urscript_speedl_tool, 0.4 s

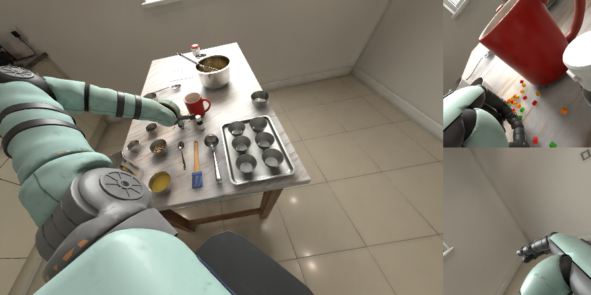R 193 15 257, -36 25 90, 93 8 35, 81, tips 13 -10 103, 18 89 104, 3 90 105. L -248 470 486, -1 100 5, 31 6 -95, 0, tips 14 -36 91, 16 -43 92, 5 -38 53. Head 38 43. Camera 1271, -11 80 59, 99 14 0

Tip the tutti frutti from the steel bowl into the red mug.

speedl(in_tool([0.000, 0.000, 0.000, 0.00, 0.00, 0.00]), a=5) # right
rq_move(0) # right
set_thumb([0.000, 0.000, 0.000]) # right
set_index([0.000, 0.000, 0.000]) # right
set_middle([0.000, 0.000, 0.000]) # right
speedl(in_tool([-0.001, 0.000, -0.029, 0.00, 0.00, 0.00]), a=5) # left
rq_move(255) # left
set_thumb([-0.001, 0.003, 0.004]) # left
set_index([-0.001, -0.003, 0.004]) # left
set_middle([0.000, 0.000, 0.000]) # left
set_head([0.00, 0.00])
